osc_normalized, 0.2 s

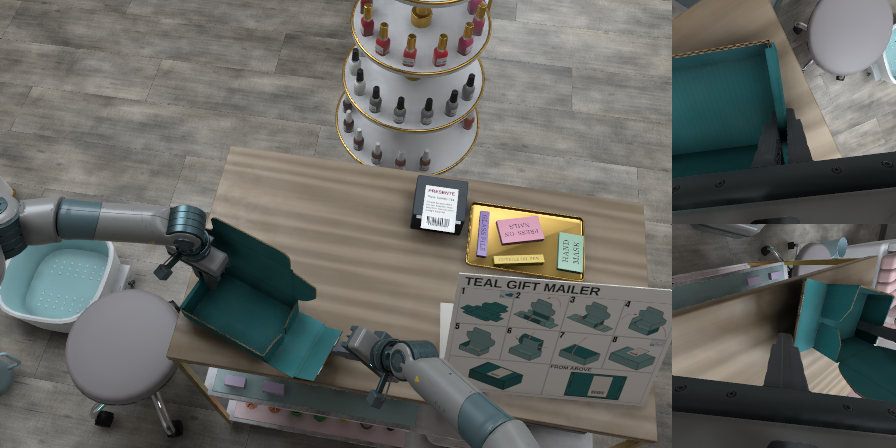R 541 -180 35, 7 64 -77, 8 76 64, 0. L 574 147 17, -3 0 -100, 10 100 0, 9. Base. Camera 192 -352 1339, 42 20 -88, 40 -92 -1

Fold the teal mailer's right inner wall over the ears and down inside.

[0.004, 0.050, 0.098, 0.000, 0.000, 0.000, 0.99, 0.000, 0.000, 0.000, 0.000, 0.000, 0.000, 1.00, 0.000, 0.000, 0.000]
